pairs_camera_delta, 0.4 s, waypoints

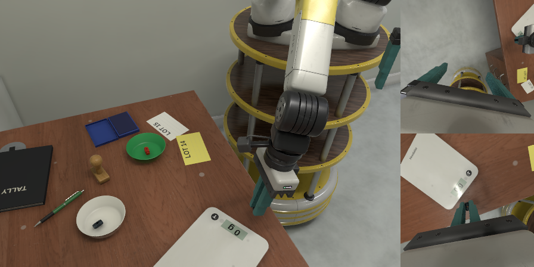R 130 165 747, -18 77 62, -20 -64 74, 12. L 421 -97 655, 0 75 67, -98 -13 15, 110. Camera 686, 0 -75 -66

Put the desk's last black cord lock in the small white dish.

R: position x=-164 y=-11 z=+0 rotation rx=-2.3 ry=-15.2 rz=-9.9 grip=-12 | L: position x=-1 y=+0 z=+0 rotation rx=-0.1 ry=+0.0 rz=+0.0
